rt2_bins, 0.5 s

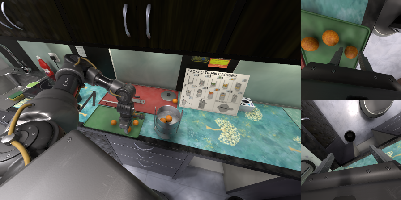R 355 -524 327, 0 0 -100, 0 100 0, 110. L 362 369 36, -3 8 -100, -94 -33 0, 48. Base. Head 33 44. Camera 119 44 657, 61 39 -69, 54 -84 0

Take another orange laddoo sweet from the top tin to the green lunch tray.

0 128 128 128 128 128 128 0 128 128 132 128 128 128 179 128 128 128 128 128
